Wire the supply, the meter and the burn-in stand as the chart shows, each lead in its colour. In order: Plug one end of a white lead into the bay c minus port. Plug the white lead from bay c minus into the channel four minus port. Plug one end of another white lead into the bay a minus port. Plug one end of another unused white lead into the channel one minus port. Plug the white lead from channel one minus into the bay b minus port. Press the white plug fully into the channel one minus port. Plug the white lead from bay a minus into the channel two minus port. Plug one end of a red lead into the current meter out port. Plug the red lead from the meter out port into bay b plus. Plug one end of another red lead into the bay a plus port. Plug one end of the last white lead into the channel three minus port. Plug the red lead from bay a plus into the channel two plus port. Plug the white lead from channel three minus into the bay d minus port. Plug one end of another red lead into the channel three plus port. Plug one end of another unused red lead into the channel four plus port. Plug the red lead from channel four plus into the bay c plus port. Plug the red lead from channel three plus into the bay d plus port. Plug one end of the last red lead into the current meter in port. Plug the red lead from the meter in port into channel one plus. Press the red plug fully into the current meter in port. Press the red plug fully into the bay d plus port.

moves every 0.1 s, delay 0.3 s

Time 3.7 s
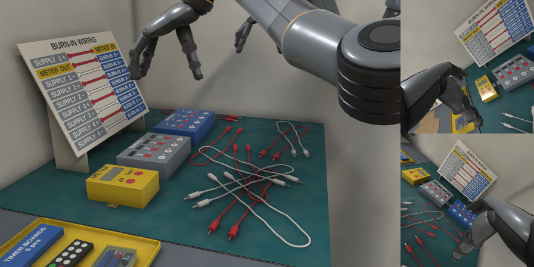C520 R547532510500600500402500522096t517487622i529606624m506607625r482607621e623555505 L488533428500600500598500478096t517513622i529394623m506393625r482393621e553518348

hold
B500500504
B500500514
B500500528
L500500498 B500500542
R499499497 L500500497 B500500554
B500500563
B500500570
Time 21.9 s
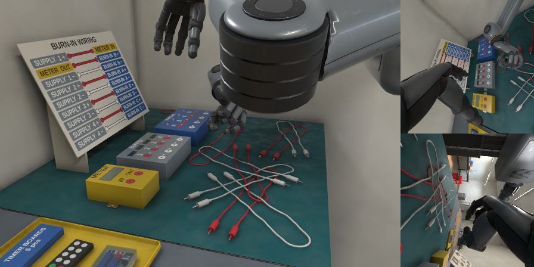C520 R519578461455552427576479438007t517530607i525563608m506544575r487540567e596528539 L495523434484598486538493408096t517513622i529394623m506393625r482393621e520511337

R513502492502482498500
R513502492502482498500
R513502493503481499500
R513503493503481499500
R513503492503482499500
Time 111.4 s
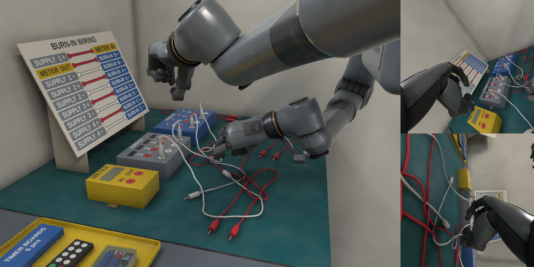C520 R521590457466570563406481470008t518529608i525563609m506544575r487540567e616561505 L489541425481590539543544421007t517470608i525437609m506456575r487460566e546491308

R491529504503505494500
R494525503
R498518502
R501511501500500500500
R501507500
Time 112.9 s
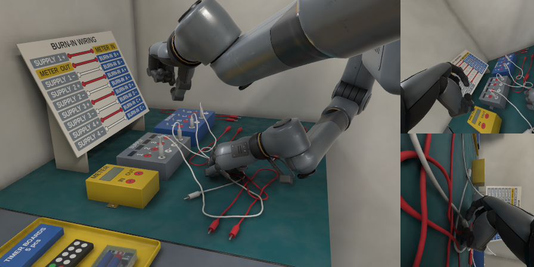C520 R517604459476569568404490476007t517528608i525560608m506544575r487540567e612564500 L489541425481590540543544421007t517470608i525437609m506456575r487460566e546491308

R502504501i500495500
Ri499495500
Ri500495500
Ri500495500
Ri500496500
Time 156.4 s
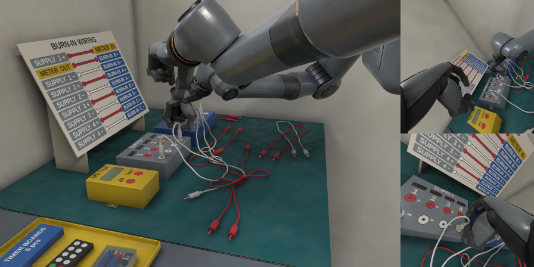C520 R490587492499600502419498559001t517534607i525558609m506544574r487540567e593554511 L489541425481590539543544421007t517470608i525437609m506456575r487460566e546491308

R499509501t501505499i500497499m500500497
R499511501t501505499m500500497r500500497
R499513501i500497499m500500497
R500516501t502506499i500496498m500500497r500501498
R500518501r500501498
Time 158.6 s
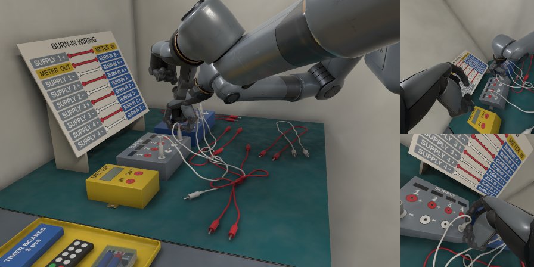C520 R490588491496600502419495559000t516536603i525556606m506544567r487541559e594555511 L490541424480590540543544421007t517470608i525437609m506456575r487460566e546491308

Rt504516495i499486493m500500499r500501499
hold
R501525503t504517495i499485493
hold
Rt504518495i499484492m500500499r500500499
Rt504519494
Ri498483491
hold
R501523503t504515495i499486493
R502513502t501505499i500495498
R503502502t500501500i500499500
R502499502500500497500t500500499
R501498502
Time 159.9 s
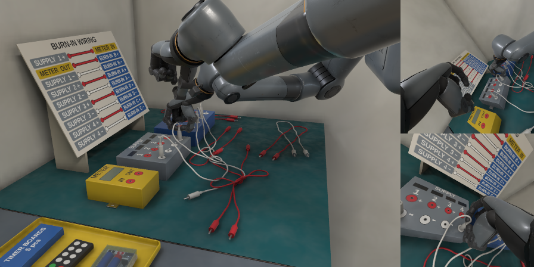C520 R490588491497600502419496559000t516536603i525556606m506544565r487542558e594555511 L490541424481590540543544421007t517470608i525437609m506456575r487460566e546491308

R501497501
R500497500
Rt500501500
R498500500
Rt500500502i500503501m500500503r500499503
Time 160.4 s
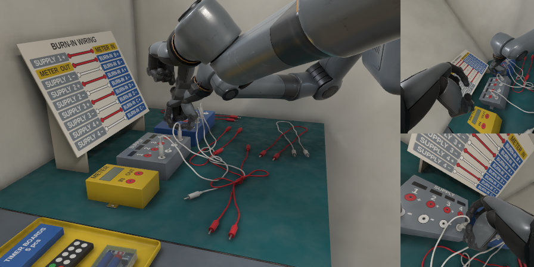C520 R490587492499600502419498559000t516536603i525555606m506544565r487542558e594555511 L489541425481590539543544421007t517470608i525437609m506456575r487460566e546491308

Rt501499502m500499504r500499504
Rt501499502
Rm500500502
Rt500499501i500501501m500500502r500499502
Rt500499501i500502501m500500504r500499503
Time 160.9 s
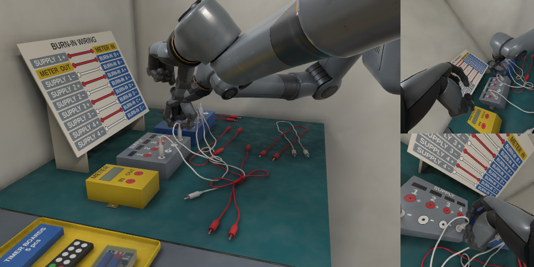C520 R490587492499600502419498559000t517535605i525558607m506543569r487541561e593555511 L489541425481590539543544421007t517470608i525437609m506456575r487460566e546491308

Rt501499502i500500502m500500506r500499505
R499501499t502505500i500496499m500500503r500500503
Rt501501502i500499501m500501502r500500502
R499501499t501504499i500497499
R499503500t501511495i499491495m500500498r500500498
R499506500t503518490i499485490m500500497r500500497
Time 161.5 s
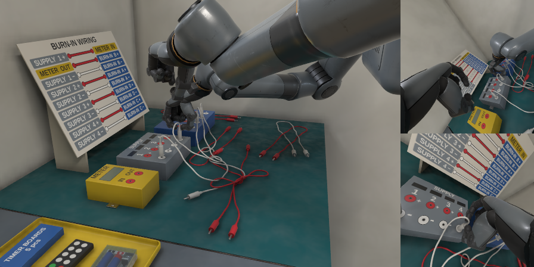C520 R490587492499600502419498559000t517535607i525557608m506543574r487540566e593555511 L489541425481590539543544421007t517470608i525437609m506456575r487460566e546491308

R499509501t503515493i499489494m500500497
R499511501t502510496i499493497m500500497r500500497
R500514501t502508497i500494497m500500497r500500497
R500517501m500500497
R500518501m500500497r500500497
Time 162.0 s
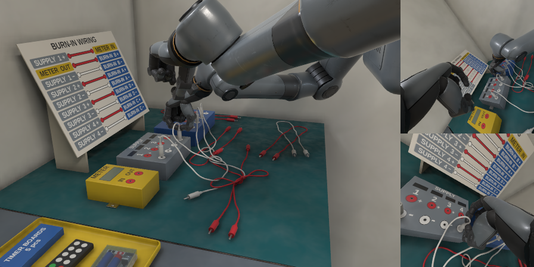C520 R490587491498600502419497559000t517536606i525555607m506544571r487540563e593555510 L490541425481590540543544421007t517470608i525437609m506456575r487460566e546491308

R501519501t503511497i500491495m500500497
R501520502t503515496i499488494m500500497r500501497
R500521502t504517494i499486492m500500497
Rt504518493i499484491m500501498
R500522502m500501498r500501499
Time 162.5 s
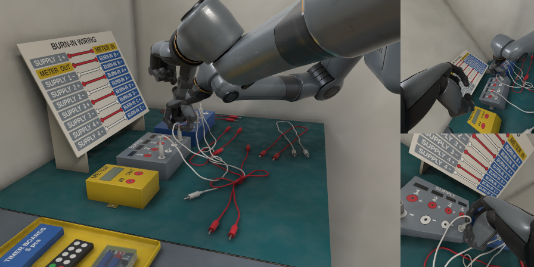C520 R490588491497600502419496559000t516537604i525556606m506544566r487540559e594555510 L490541424481590540543544421007t517470608i525437609m506456575r487460566e546491308

Rt504519493
Ri499483491r500501499
Rt505520492i499483490
Ri499482490
Rr500501500
hold
R501523503
hold
R501524503
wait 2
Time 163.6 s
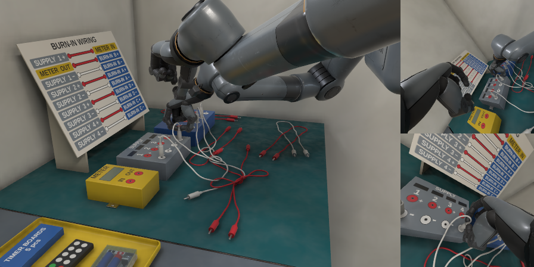C520 R490588491496600502419496559000t516537604i525556606m506545563r486543556e594555510 L490541424480590540543544421007t517470608i525437609m506456575r487460566e546491308

R501524503
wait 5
R502519503t502511497i499490496
R502514503t501500500i500499500
R502509503t500499500i500501500
R503504502t500498500
R503500502t500499501
R503496503
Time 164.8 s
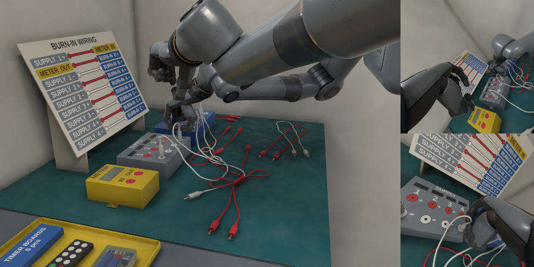C520 R490588491498600502419497559000t516536603i525556605m506545563r486543556e594555510 L489541424481590540543544421007t517470608i525437609m506456575r487460566e546491308

R503490505i500501501
R503484505t500501500m500500501
R502482502500497500500t500499502i500503502m500499505r500498504
R500482498500493500500t501497503i500503502m500500506r500499505
R497486491500488499500i500503502m500500506r500499505
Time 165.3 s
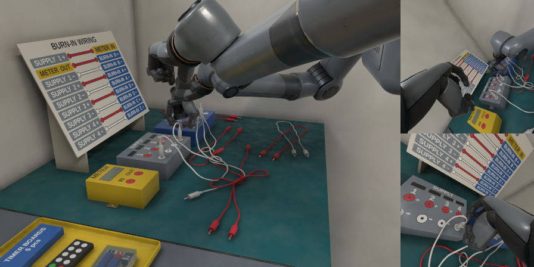C520 R491584493499600502419498559000t516535604i525557607m506545563r486543556e595555511 L489541425481590539543544421007t517470608i525437609m506456575r487460566e546491308

R494490485500484499500m500500506r500499505
R492494480500482500500t500499501i500501500m500499505r500499505
R492496478500481500500t500499501i500501500r500499504
R492498477499481500500m500500502e493494506
R492499478499481500500
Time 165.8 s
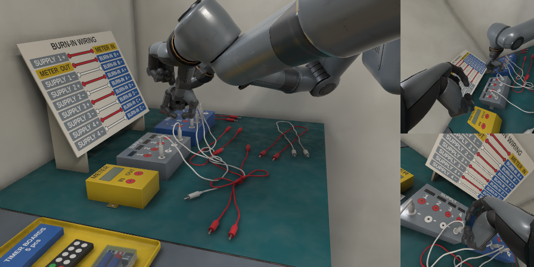C520 R489577488499600502408499538004t517532607i525561609m506544573r487541564e593553514 L489541425481590539543544421007t517470608i525437609m506456575r487460566e546491308

R492500478500481500500
R491501478500481500500
R491502478499481500500
R492502477499481500500
R492503478499481500500
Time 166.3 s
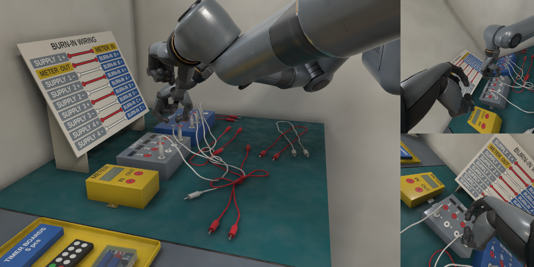C520 R485577475499600502400499503005t517531608i525561609m506544575r487540566e588549516 L489541425481590539543544421007t517470608i525437609m506456575r487460566e546491308

R492505479499481501500
R493508481500483501500
R494511484500487500500
R496514490499492500500
R499516495499495500500
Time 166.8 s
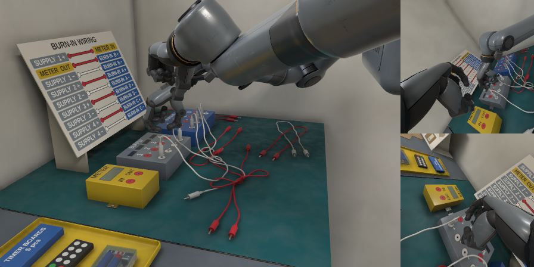C520 R481580463498600501405499468005t517531608i525561609m506544575r487540566e582546515 L489541425481590539543544421007t517470608i525437609m506456575r487460566e546491308

R500513498
R500508499
R500505500
hold
hold
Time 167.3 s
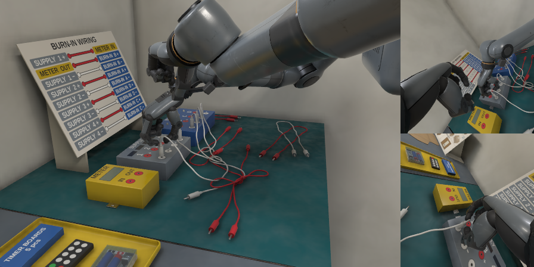C520 R480586460499600500408499460005t517531608i525561609m506544575r487540566e581547514 L489541425481590539543544421007t517470608i525437609m506456575r487460566e546491308

hold
R499500499t500505500i499495500
R497500496t501506498i500495498m500500499r500500499
R496500494t500502500i500498500m500500501r500500501
Rt501502498i500497498m500499500r500499500
R499503499t502511495i499491495m500500497r500500498
R500504499t504518490i499485490m500500497r500500497
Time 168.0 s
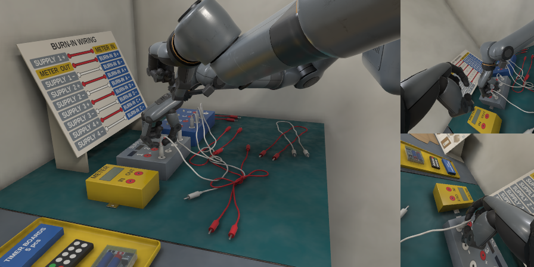C520 R479587459498600500408498460000t517535607i525557608m506544574r487540566e580547513 L489541425481590539543544421007t517470608i525437609m506456575r487460566e546491308

R500506499t504519490i499487492m500500497r500500497
R500509499t503518491m500500497r500500497 L499501499
R500512500t503517492i499488493m500500497r500500497
R501515501t503516493i499489494m500500497r500500497
R501517501m500500497r500500497
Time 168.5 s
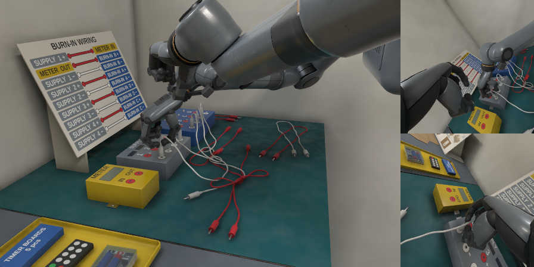C520 R479587459498600500408498460000t517534607i525555607m506544571r487540563e580547513 L490541425481590539543544421007t517470608i525437609m506456575r487460566e546491308

R501516501t504515492i499490496m500500497
R501516501t504514493i499492497m500500497r500501498
R501518501m500500497r500501498
R501519501m500501498 L497501501
R501520501t505517492i499490497m500501498r500501499
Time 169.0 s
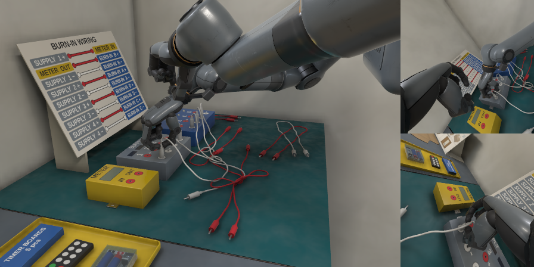C520 R479589459497600499408497460000t515534607i525554605m506544566r487540559e581548512 L490541425481590540543544421007t517470608i525437609m506456575r487460566e546491308

Rt506520490i499489497
R502519501t506522489i499488496r500501499
Rt506523488i499487496r500501499
hold
hold
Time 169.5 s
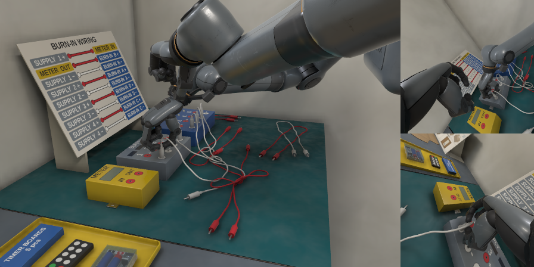C520 R479589459497600499408497460000t514532607i525553603m506545563r487542557e580548512 L490541425481590539543544421007t517470608i525437609m506456575r487460566e546491308

R503514502t508520489i499490498
R505509502t509516492i499493501
R505505503t508509496i500495503
R506503502t507503500i500498504
R505503503t506500502i500499505
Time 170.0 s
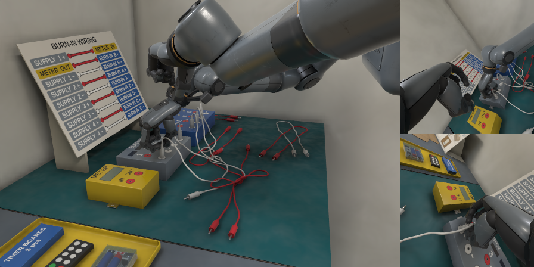C520 R477590459498600500408498460000t512544602i524548600m506545563r486543556e580548512 L489542424481590540543544421007t517470608i525437609m506456575r487460566e546491308

Rt505498502i500501504
Rt505498502
R504506502t505498502i500501503m500500501
Rt504497502i500501503m500500502r500500502
Rt503496503i500501503m500499503r500499503
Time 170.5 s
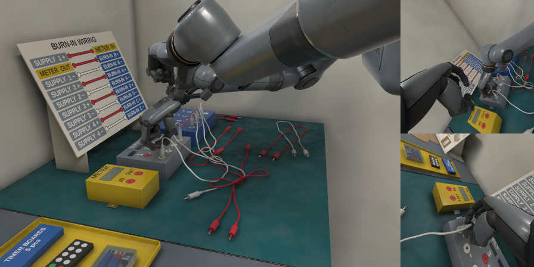C520 R478589459498600500408498460000t514545604i524549604m506545563r486543556e580547512 L489541424481590540543544421007t517470608i525437609m506456575r487460566e546491308

Rm500499504r500499504
Rt503495503i500502503m500499504r500499504
Rm500500503r500499503
R503505502t503493503i501506504m500500503r500499503
R501502502t501487504i501512504m500500504r500499504
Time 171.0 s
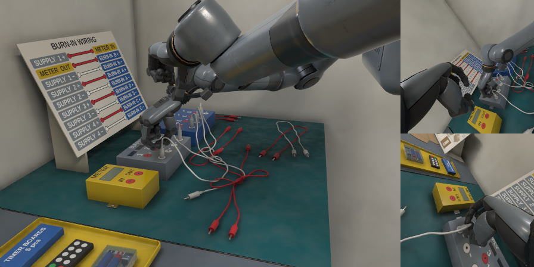C520 R478588459498600499408498460000t514545605i524549605m506544568r487542560e580547512 L489541425481590540543544421007t517470608i525437609m506456575r487460566e546491308

R501501501t501484503i501515503m500500505r500499504
Rt502484503i501512501m500500504r500500503
R503502500499500501500t503488502
R503500501t502495500
R503500501499500501500t501500499
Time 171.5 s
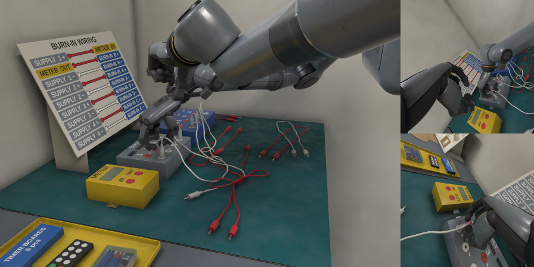C520 R478589460499600500408499460006t515531608i525563609m506543574r487540566e580547512 L489541425481590539543544421007t517470608i525437609m506456575r487460566e546491308

R501501500 L500500500
R500505500
R500508500t500501500
R500509501
R500508501
